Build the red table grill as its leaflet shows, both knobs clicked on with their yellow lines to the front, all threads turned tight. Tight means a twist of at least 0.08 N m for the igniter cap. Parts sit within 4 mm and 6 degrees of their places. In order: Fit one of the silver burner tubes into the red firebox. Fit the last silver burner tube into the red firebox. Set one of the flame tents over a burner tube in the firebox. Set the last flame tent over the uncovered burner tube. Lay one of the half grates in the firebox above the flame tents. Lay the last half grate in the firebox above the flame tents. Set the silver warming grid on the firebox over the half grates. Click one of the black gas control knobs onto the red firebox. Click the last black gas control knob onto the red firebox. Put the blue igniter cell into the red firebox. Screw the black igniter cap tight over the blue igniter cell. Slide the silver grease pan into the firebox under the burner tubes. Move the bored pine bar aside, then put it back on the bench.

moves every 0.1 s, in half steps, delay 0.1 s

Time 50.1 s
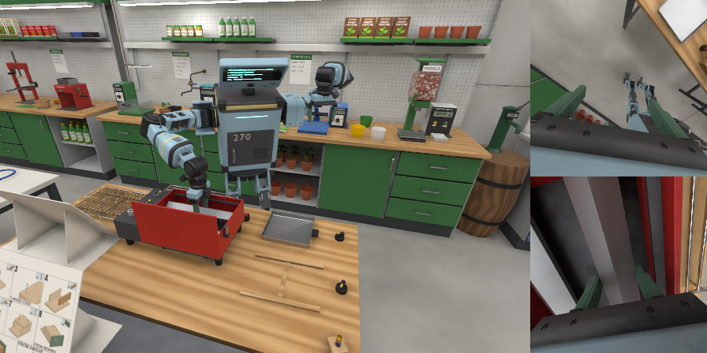C528 R434666483500600500530500595056e380586532 L571592574500600500403500476110e608549640

R500506500500498500510
R499504502500498500507
R499502502500500500500
hold
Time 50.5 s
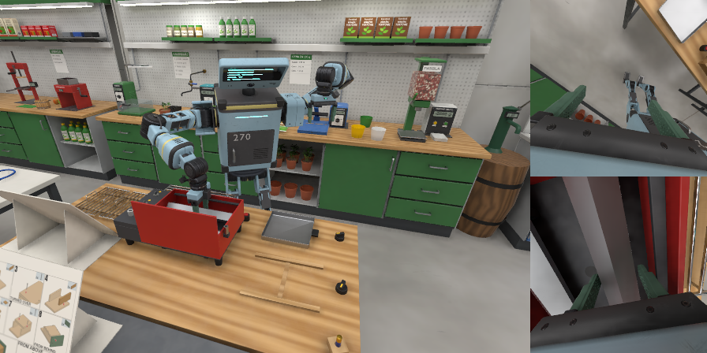C528 R434667483500600500529500596062e380587531 L571592574500600500403500476110e608549640

hold
hold
R500486500
R500470500
R500452500
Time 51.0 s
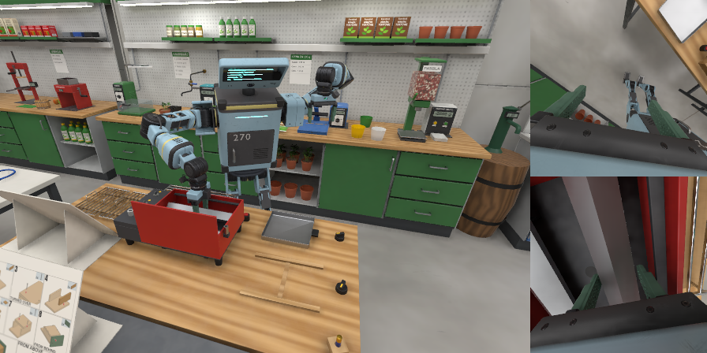C528 R434666483500600500529500596063e380586532 L571592574500600500403500476110e608549640

R493442503500502500471
R467436514500512500500
R433440527500522500500e439472543
R406454538500528500500
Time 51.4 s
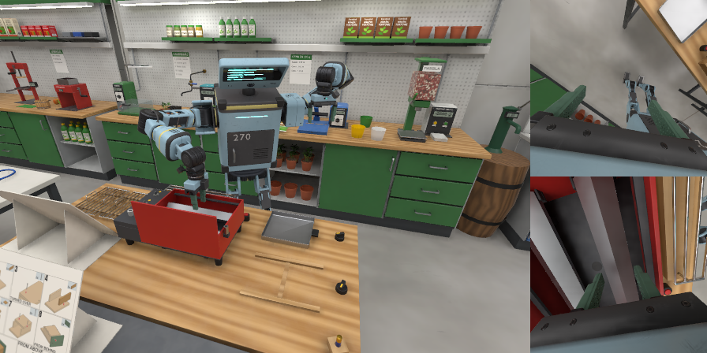C528 R431654484500600500533500594046e375582535 L571592574500600500403500476110e608549640

R393470543500532500500
R386484546502534501500
R386492546502536501500
R385498545502536501500
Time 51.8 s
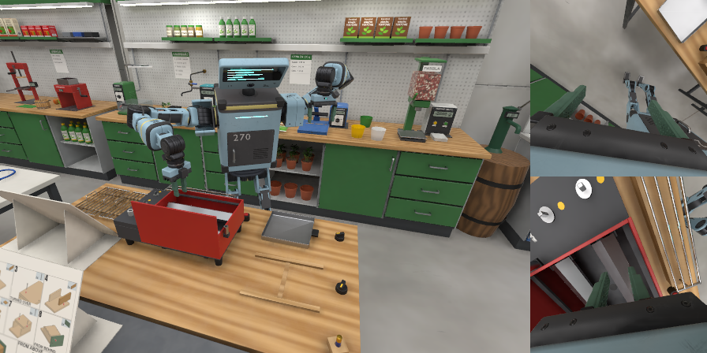C528 R409647493500600499554500584034e357581549 L571592574500600500403500476110e608549640

R385504545500536500500
R385508545500536500500
R385510545502534501500
R387512544501534503500
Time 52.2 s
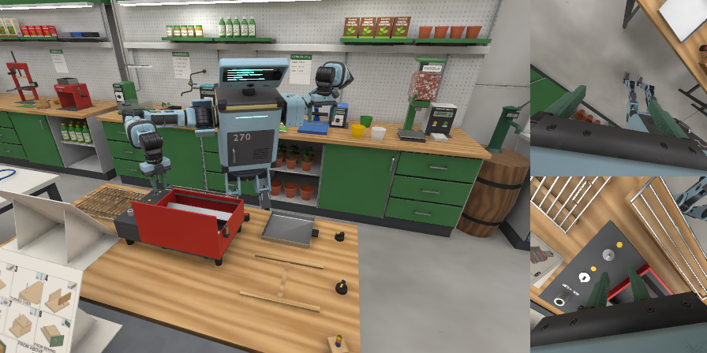C528 R384647503500600499575500567034e342590568 L571592574500600500403500476110e608549640

R387516544499534502500
R386520543500534500500e480552579
R386522543502534501500e488554567
R387524544502534501500
